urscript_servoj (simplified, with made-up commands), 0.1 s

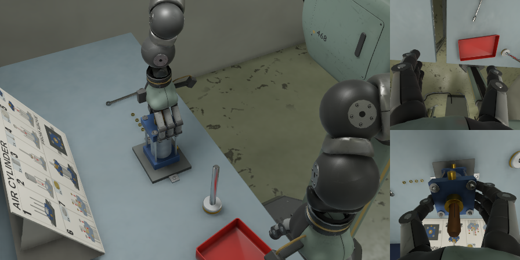R joints 115 29 -124 105 -64 15 73, 519 -163 144, -1 0 -100, 0 100 0, 72, tips 0 -47 145, 23 43 146, 0 43 146, -23 43 146. L joints -33 139 32 90 -77 39 -148, 536 401 340, 0 0 -100, 0 -100 0, 126, tips 0 76 145, 23 -74 147, 0 -74 147, -23 -74 147. Torso joints 815. Base. Camera 866 606 996, -35 -60 -72, -88 47 4
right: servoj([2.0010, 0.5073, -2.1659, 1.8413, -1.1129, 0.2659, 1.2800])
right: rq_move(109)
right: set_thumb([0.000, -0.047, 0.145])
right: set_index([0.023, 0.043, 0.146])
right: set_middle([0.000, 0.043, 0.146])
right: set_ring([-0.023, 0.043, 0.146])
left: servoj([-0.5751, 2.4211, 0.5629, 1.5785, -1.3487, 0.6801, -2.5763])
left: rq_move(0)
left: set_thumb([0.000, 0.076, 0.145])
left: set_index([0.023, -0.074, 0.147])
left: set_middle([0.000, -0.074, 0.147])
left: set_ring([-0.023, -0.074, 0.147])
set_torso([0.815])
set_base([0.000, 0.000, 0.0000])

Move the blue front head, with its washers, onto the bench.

right: servoj([2.0096, 0.5094, -2.1609, 1.8448, -1.1200, 0.2730, 1.2809])
right: rq_move(139)
right: set_thumb([0.000, -0.022, 0.141])
right: set_index([0.023, 0.027, 0.145])
right: set_middle([0.000, 0.028, 0.145])
right: set_ring([-0.023, 0.028, 0.145])
left: servoj([-0.5740, 2.4201, 0.5630, 1.5801, -1.3490, 0.6795, -2.5757])
set_base([0.000, 0.000, 0.0004])
